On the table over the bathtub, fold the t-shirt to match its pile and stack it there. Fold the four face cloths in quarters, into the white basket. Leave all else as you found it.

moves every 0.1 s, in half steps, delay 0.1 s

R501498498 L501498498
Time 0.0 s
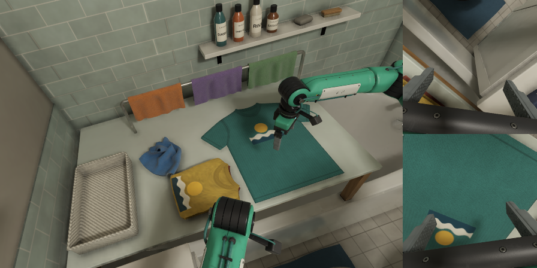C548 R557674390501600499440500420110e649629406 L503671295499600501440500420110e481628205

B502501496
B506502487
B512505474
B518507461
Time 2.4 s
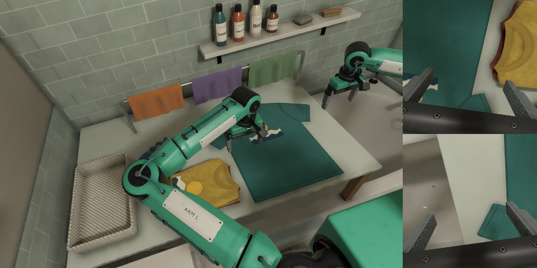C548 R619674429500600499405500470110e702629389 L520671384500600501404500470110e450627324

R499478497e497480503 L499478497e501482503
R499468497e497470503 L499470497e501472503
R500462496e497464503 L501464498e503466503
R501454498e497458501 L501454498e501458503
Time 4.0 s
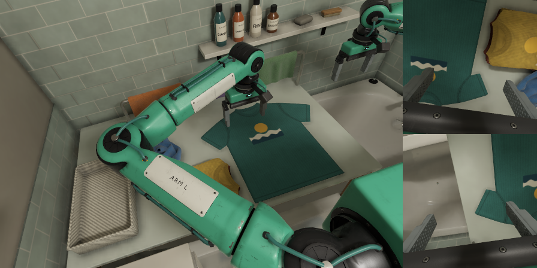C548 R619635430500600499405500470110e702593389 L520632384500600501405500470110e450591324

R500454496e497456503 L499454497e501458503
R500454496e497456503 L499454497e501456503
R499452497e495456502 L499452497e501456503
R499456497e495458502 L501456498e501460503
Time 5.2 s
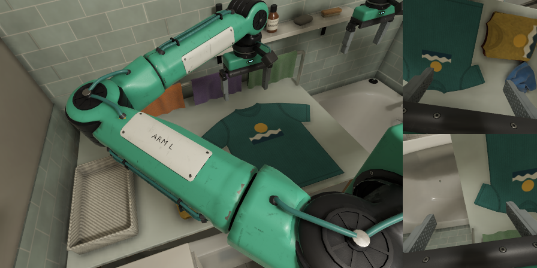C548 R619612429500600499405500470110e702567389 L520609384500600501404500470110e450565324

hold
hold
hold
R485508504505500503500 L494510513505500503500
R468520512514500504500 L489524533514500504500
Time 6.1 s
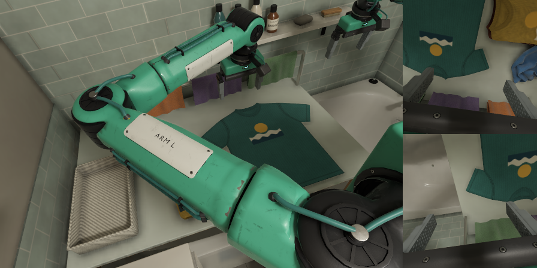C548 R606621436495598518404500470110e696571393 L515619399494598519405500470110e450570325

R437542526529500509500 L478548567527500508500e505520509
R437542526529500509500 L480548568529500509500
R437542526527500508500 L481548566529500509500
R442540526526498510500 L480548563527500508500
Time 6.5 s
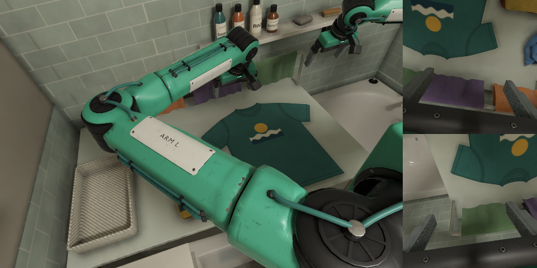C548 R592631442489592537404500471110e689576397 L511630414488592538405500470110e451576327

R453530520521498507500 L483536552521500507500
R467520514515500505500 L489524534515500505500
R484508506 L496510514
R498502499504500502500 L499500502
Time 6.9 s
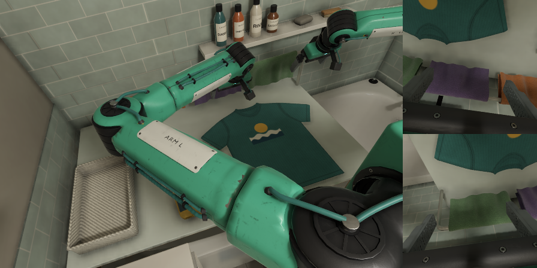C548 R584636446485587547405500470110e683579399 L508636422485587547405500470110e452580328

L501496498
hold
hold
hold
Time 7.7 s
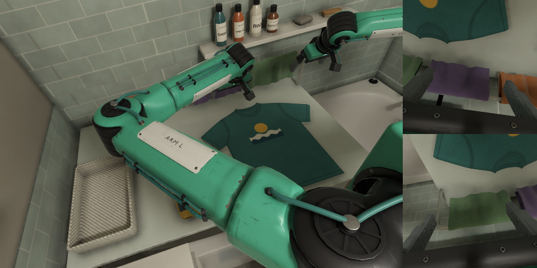C548 R585636446485586548405500470110e684579398 L508636422485587548405500470110e452580328

hold
R495516506497506501494 L497516507498494499494
R489538519494512499482 L493538519495488497482
R486560531490518498500 L488560530491484496500e529526533
R481572536487522499489 L485572537490478493489e535528538
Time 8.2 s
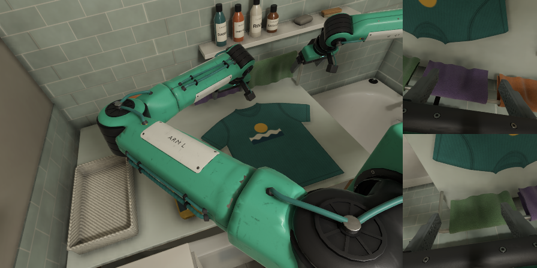C548 R583641449488588546403499476092e678583400 L507642425484588544406500465092e456584332

R481578536487522500500 L486578535490476493500
R485578533487524500488 L487578534490476493488
R488578532487524499500 L486578531490476493500
R488580532487524499488 L487578529490476493488
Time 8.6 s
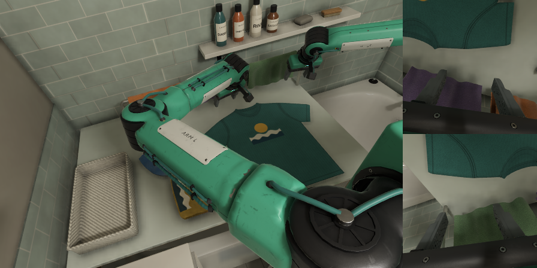C548 R580659457496593538400498494069e666592402 L504659434481592533414502448069e464592340

R488582530487524499500 L487580527490478493500e553540538
R489582528489524499492 L489582528490478493492
R490582526491520500500 L488582525491480496500
R493584525491516500497 L489584524493484497497
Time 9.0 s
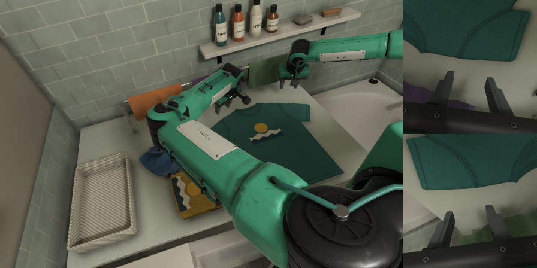C548 R577678464503596529401499512049e651601401 L501677441482596522425501434049e476602346

R495582524 L490582522496490498500
R497580521 L490580517
R500564515 L492564512
R500542509 L495544506
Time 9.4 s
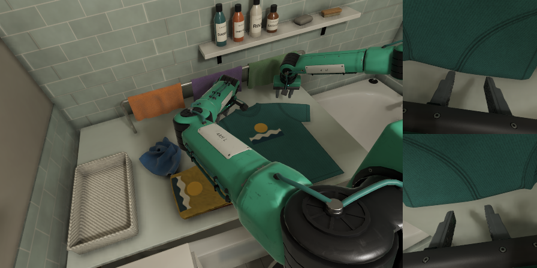C548 R576696469504597525401500517046e639610397 L499696445482597517429499430046e488612350

R501520503 L499520502
L501504498
hold
hold
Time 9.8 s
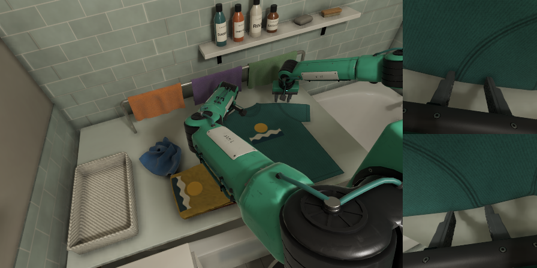C548 R576700471504597525401500517046e637612396 L498700446482597518429499430046e490614350

hold
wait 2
R500496496 L502494496
hold
hold
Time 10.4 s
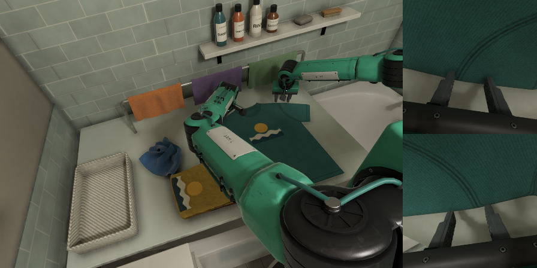C548 R576700470504597525401500517046e637612396 L498700446481597518429500430046e490613350

R502496496
hold
R501498494
R500498491 L500500496
R501500487 L500502496
R501502487 L502502496
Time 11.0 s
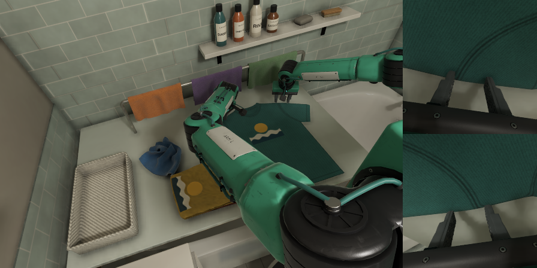C548 R576700470504597525401500517046e638612397 L498700446481597518429500430046e490614350

R501502487 L502502496501502498500
R500502487 L501504498
R501504489 L499506497
R501508494 L502508496
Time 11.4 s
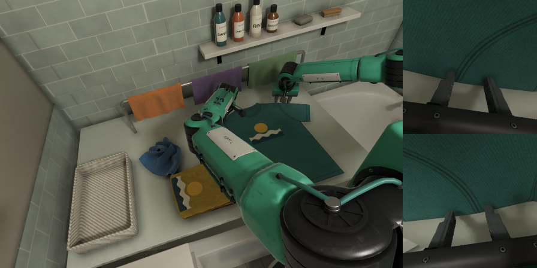C548 R575701467504597525401500517046e639612396 L498702446482597519428500430046e491615350

R502508496 L502508496
R501508498 L502508496502500501497
R501496498 L502498496500500500500
hold
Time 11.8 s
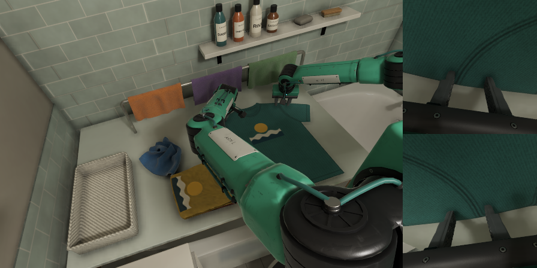C548 R575704467504597525401500517046e638613396 L498703446482596519428500430046e491615350

L501498498500500500496
L502498496500500500490
R502496496 L502498496500500500505
L502498496500500500510
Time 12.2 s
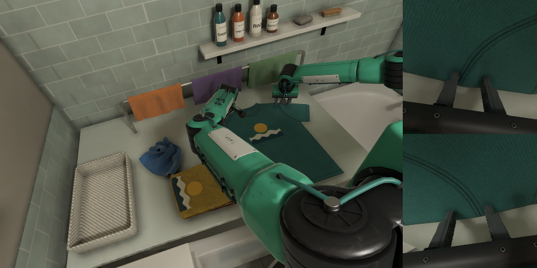C548 R575703467504597525401500517046e639613396 L498703447482597518428500430035e492615350

hold
hold
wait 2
R501500498
R503502499 L500502496
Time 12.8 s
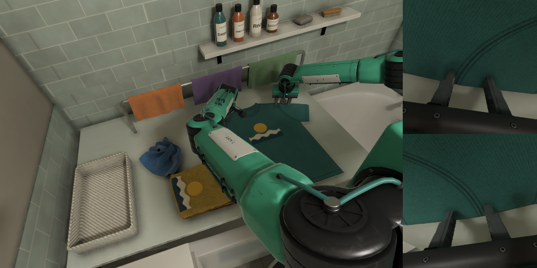C548 R575703467504597525401500517046e638613396 L498703447482597518428500430046e492615350

R501502498
R501502498
R501504498 L501502498
R501504498 L501504498
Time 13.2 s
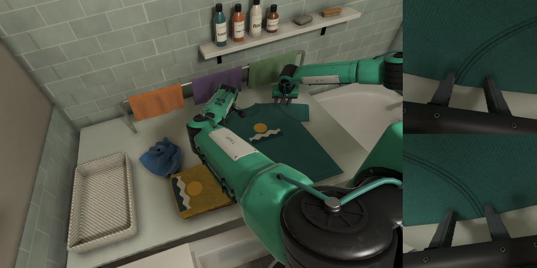C548 R576704468504597525401500517046e638614396 L498703447482597518428500430046e492615351

R501502498
R500502500501500498492 L500504496502500501494
R497502501 L501504498
R496502500500500500494 L503504499500500500493
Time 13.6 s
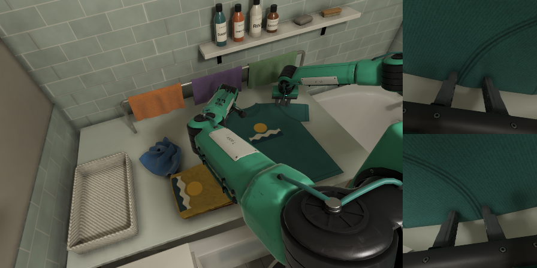C548 R575705468505597526401500517038e636614395 L498703447482596519428500430040e492615350

R496504500 L505504503
R494504499500500500494 L507504503500500500494
R494504499 L507504503
R494504499500500500494 L505504503500500500493
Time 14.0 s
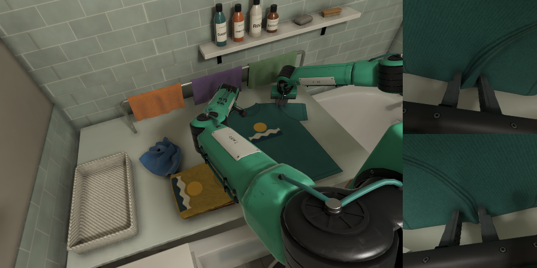C548 R574705469505597526401500517026e633615395 L499703448482597519428500430027e494615351

R492504498 L505504503
R495504497500502500493 L505504503500500500494
R493504497 L507504503
R493504497500500500495 L505504503500500500495
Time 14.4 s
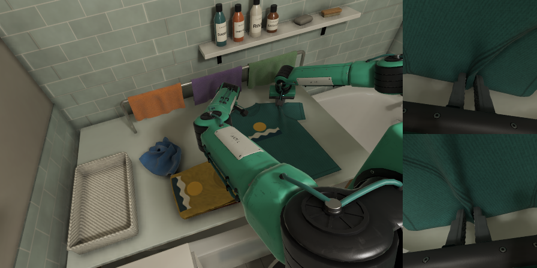C548 R572705469505597526402500518013e631615394 L501703449482597519428500430014e497616352

R493504497 L505504503
R495504497500500500495 L506504501
L506504501500500500495
R499504497
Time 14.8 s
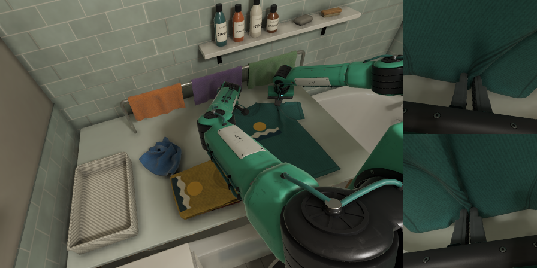C548 R571705469505596526402501517004e629615393 L502703450482597519428500430004e499616353

hold
hold
hold
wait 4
R502482496504494500500 L502480496504504502500
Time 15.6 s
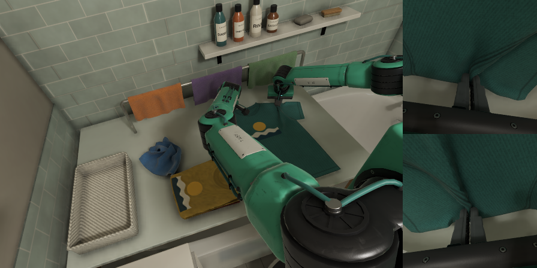C548 R571705469505597526402501517004e628615393 L502703450482597519428500430004e499616353

R502456496509490500500 L503454495508508506500
R503426497515486500500 L499424493511514509500
R503404493519482502500 L502404492515518511500
R503394493523482502500 L502396492518516513500e436448482
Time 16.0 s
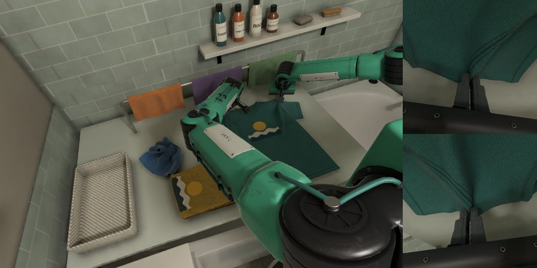C548 R571692469502593536400499507004e643607399 L502689450478593529422501438004e484609349

R502396496523482502500 L503398495521516512500e444446483
R501398498523482502500 L499398497521518512500
R501400498525484503500 L499400497521518512500
R502400496525484503500 L499398497523516513500
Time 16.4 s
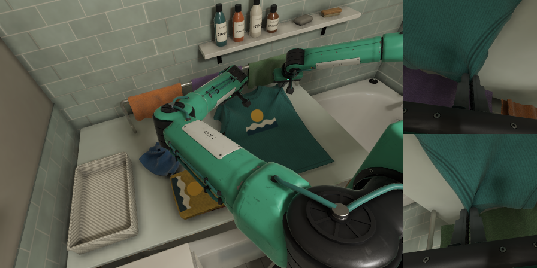C548 R571669469495585553400497494004e656595402 L502667449475585546414503449004e471598344

R502398496524482505500 L500398496523516513500e464456481
R502396496524482505500 L500398496523516513500e464454477
R502396496525484503500 L501398498523518513500e470460480
R501396498525484503500 L501398498521518512500e472466479
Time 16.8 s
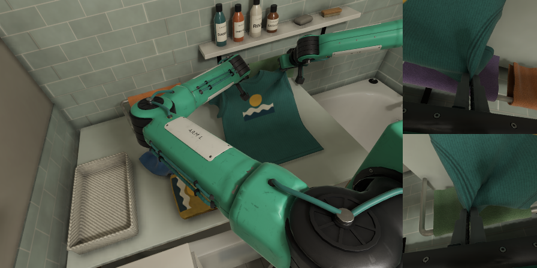C548 R571647468485573566402497481004e666585402 L502645448474573563408502460004e463588339

R501402498525484503500 L499402497521516512500e476466480
R501420498521486503500 L499422497518512508500e482474483
R502444496514490502500 L501446498513510506500e491486491
R501472498 L500472500e498492499
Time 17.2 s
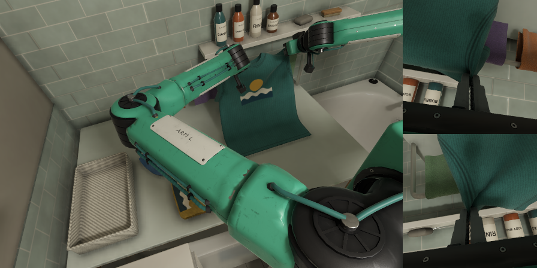C548 R572630468477562575404499471004e673578402 L502628448477562574405501469004e458582334

hold
hold
hold
L502498496502500501500
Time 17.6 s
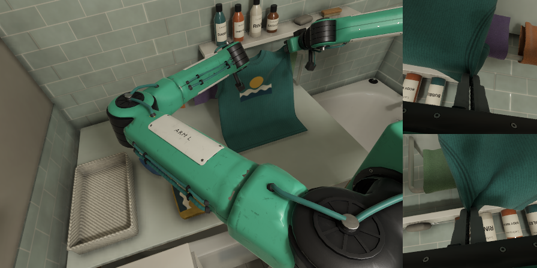C548 R571629469476562575405499470004e673578402 L502627449477562575405500470004e457581334

hold
R502498496
hold
hold
hold
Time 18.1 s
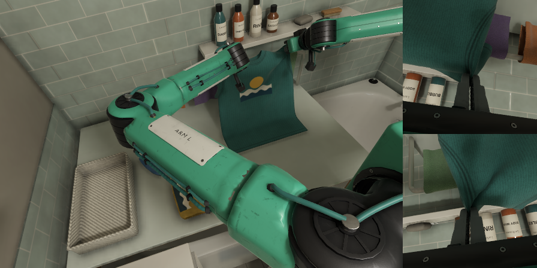C548 R571629469476562575405499470004e673578402 L502627448477561575405500470004e457581334

R501484498503500499500 L500482500
R499466502504500500500 L498466504502500501500
R497450505506500501500 L497450507504500502500
R498442510 L498440510505500503500
R494434513505498503500 L498436514505500503500e505472509
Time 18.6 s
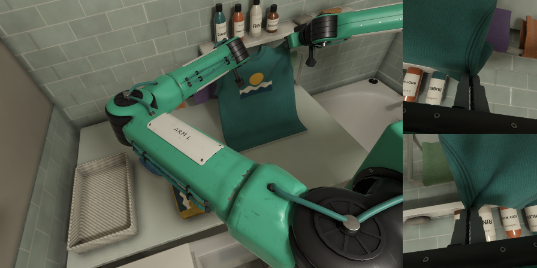C548 R571622470476560577404500470004e673574402 L501620450476560576405500470004e457578334

R494434513506498501500 L497436516505500503500e509472509
R496436514506500501500 L495436515505500503500e507476508
R496436514506500501500 L495438515505500503500e509476509
R493434515507500503500 L494436517508500502500
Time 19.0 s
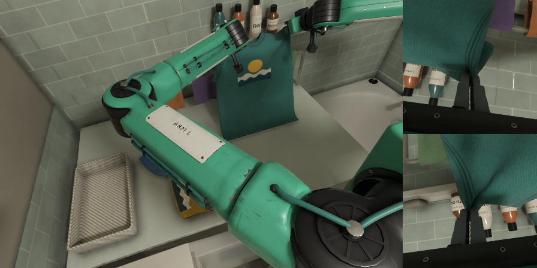C548 R570608474475556579405501470004e672568401 L500606454475557579405500470004e459571336

R494438517507500503500 L494438517508500502500
R493436519508500502500 L493436519505500503500
R493440519506500501500 L495440520505500503500
R495452515505500503500 L494452517505500503500e514482513
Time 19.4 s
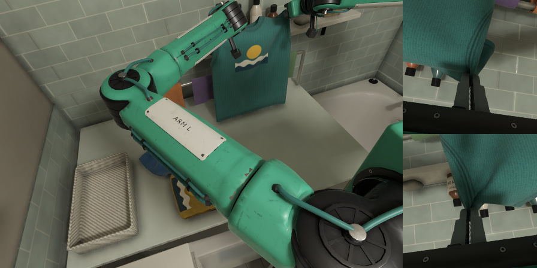C548 R568595478475552582405501470004e670563401 L499593458474553581405500470004e460567337

R498466510 L495466511e508486506
R499482502 L498480504504500502500e506492505
Le505500504
hold
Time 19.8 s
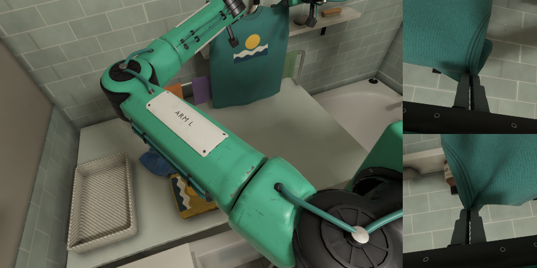C548 R567589480474550583405500470004e669562401 L498587461474550583405500470004e461565337

hold
hold
hold
L500500496
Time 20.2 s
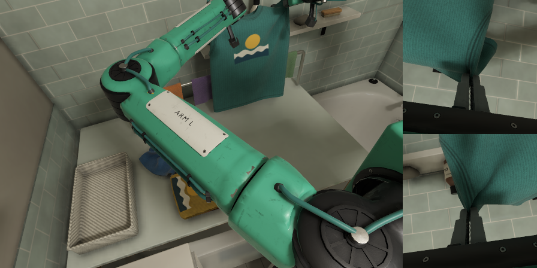C548 R567589480474550583405500470004e669562401 L498587461474550583405500470004e461565337

hold
hold
L501498498
hold
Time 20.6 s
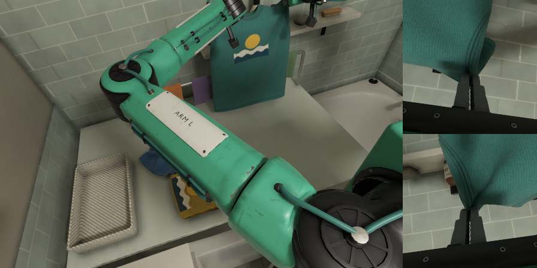C548 R567589480474550583405500470004e670562401 L498587461474550583405500470004e461565337

hold
hold
hold
hold
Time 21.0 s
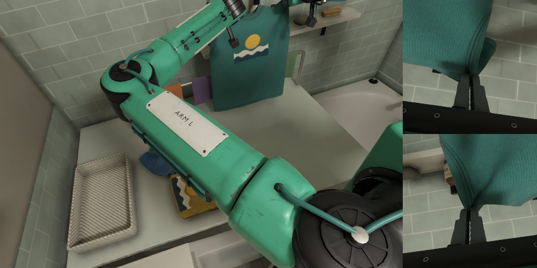C548 R567589480474550583405500470004e670562401 L498588461474550583405500470004e461565337

hold
hold
hold
hold
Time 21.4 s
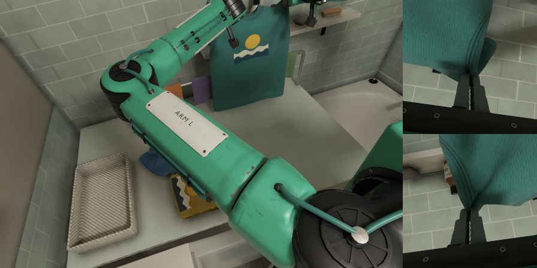C548 R567589480474550583405500470004e670562401 L498588461474550583405500470004e461565337

hold
hold
R504510486 L505508485498502499500
R510524474496500498500 L511522472495502497500
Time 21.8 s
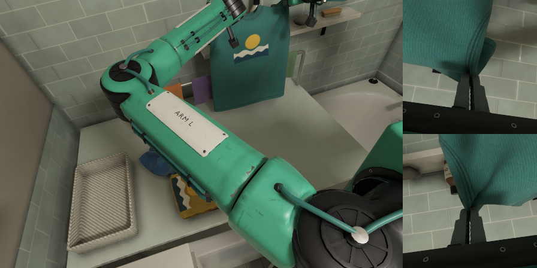C548 R567589480474550583405500470004e670562401 L498588461474550582405500470004e460565337

R514536460495500497500 L515536458493500497500
R517544453492500498500 L517542448493500497500
R518550451492500498500 L519548445493500497500
R517550448493500497500 L516550446493500497500e485514484
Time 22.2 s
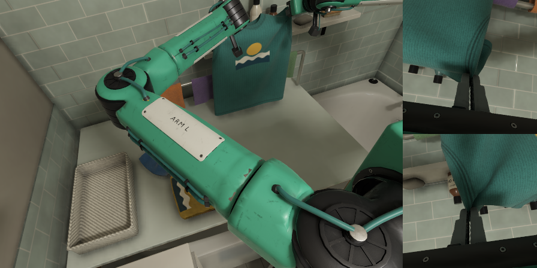C548 R571600470475554580405500470004e675565401 L502598450476555580404501470004e457569333

R517552448491500496500 L515550448492500498500
R516552450490500498500 L518550447492500498500
R516552450492500498500 L518550447490500498500
R517552448493498497500 L517550448490500498500
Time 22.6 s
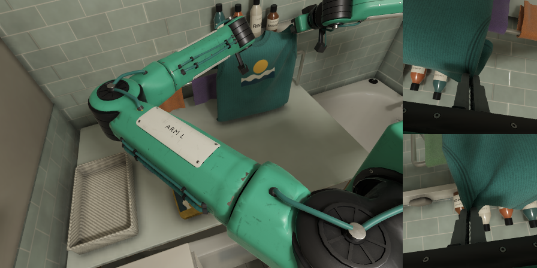C548 R574610461476559577404500470004e679569400 L505608440476560577404500470004e453573330

R517552448493500497500 L517550448493500497500
R517550448493500497500 L518552447493500497500e492518490
R516552450490500498500 L517550448492502498500
R516552450490500498500 L515550448490502498500
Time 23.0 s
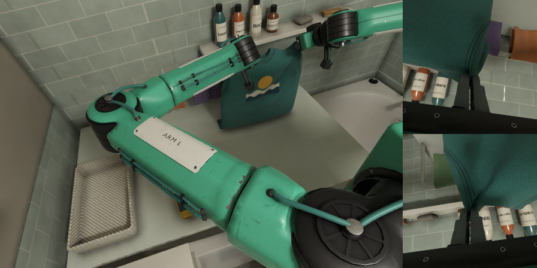C548 R577621450477564573405500470004e682574399 L508619430478565573404501470004e451577327

R517552448493500497500 L515552448490500498500
R517552448493500497500 L517550448493500497500
R517552448493500497500 L517550448493500497500e495520491
R516552450493500497500 L517550448492500498500e498520495
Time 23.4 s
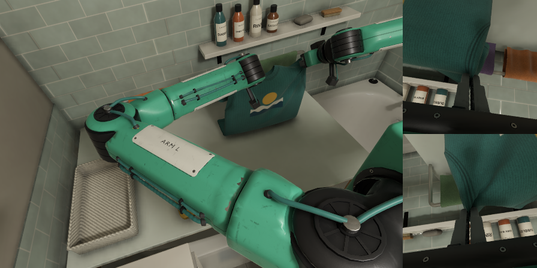C548 R581633439479569569405500470004e685579398 L511631419480569569404501471004e449582324

R516552450492500498500 L517550448492500498500e498520495
R517552448490500498500 L517550448490500498500
R517552448491500496500 L517550448491500496500
R517552448491500496500 L517550448491500496500
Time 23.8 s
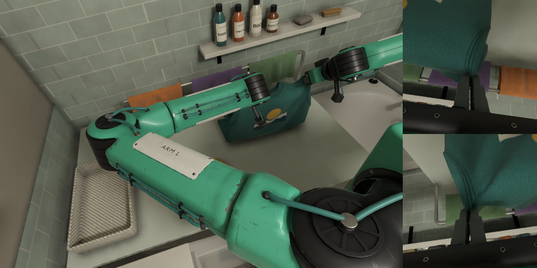C548 R584646427480574564404500470004e686584397 L515643407481575564404501471004e449586322

R516552450491498496500 L515550448490500498500
R516552450490498498500 L515550448490500498500e502520496
R517552448490500498500 L517552448492500498500
R517552448491500496500 L517550448492500498500
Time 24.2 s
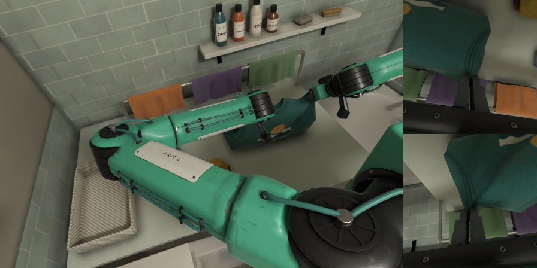C548 R587656418481578559405500470004e687590396 L518653397482579559404500471004e448592321

R517552448491500496500 L518550447490500498500
R516552450492500498500 L517550448491500496500
R516552450492500498500 L517552448491500496500e503524495
R517552448491500496500 L517552448490500498500
